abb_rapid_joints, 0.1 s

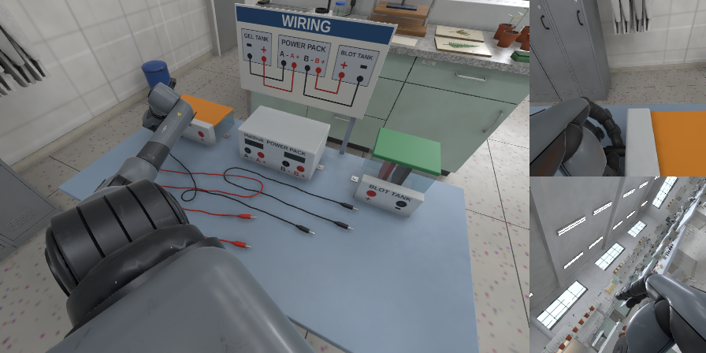R joints 108 83 -61 135 -145 74 -6, 507 -46 570, 71 69 12, 68 -72 13, 96, tips 17 -13 122, 29 106 123, 6 107 125, -18 107 121. L joints -9 50 31 71 11 -76 112, 288 852 41, 38 26 -89, 71 -70 10, 0, tips 13 -37 106, 25 -56 109, 6 -45 64, -14 -43 56. Torso joints 615. Base. Head 49 49. Camera 98 59 567, 44 50 -75, 75 -66 0
T_ROB_R: MoveAbsJ [107.9,82.6,-61.0,134.9,-145.2,73.6,-6.1], vmax, fine, tool0;
T_ROB_R: g_MoveTo 96.0;
T_ROB_R: Set_thumb [16.8,-12.7,121.9];
T_ROB_R: Set_index [29.1,106.0,123.5];
T_ROB_R: Set_middle [5.6,107.0,124.6];
T_ROB_R: Set_ring [-18.0,106.8,121.1];
T_ROB_L: MoveAbsJ [-9.3,50.3,31.3,70.9,10.7,-75.9,112.4], vmax, fine, tool0;
T_ROB_L: g_MoveTo 0.0;
T_ROB_L: Set_thumb [12.9,-37.0,106.1];
T_ROB_L: Set_index [24.8,-56.4,109.3];
T_ROB_L: Set_middle [5.6,-45.0,63.5];
T_ROB_L: Set_ring [-13.6,-43.4,56.2];
Set_torso [614.7];
Set_base [0.0,0.0,0.0];
Set_head [48.8,48.7];

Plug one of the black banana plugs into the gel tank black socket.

T_ROB_R: MoveAbsJ [107.9,82.6,-61.0,134.7,-145.2,73.5,-6.2], vmax, fine, tool0;
T_ROB_L: MoveAbsJ [-10.6,50.9,31.0,71.9,12.0,-75.6,112.7], vmax, fine, tool0;
T_ROB_L: Set_thumb [17.9,-42.4,103.6];
T_ROB_L: Set_index [24.3,-47.8,102.8];
T_ROB_L: Set_middle [5.6,-45.0,67.5];
T_ROB_L: Set_ring [-13.6,-42.4,59.7];
Set_base [0.2,0.0,-0.2];
Set_head [48.7,48.6];
